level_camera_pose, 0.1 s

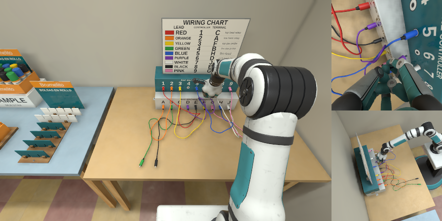R 245 581 690, 0 94 34, 95 -10 28, 18, tips 0 25 105, 11 -3 146, 9 12 147, 5 -10 125, 23 10 79. Base. Head 0 45. Camera 1557, 0 71 71, 100 0 0
R561645422500594534595490528018t500500500i500500500m500500500r500500500l500500500 B500500500 E500500

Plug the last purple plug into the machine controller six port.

R561646427500594535595489528024t500503495i496507497m502493498r507493488l498497513
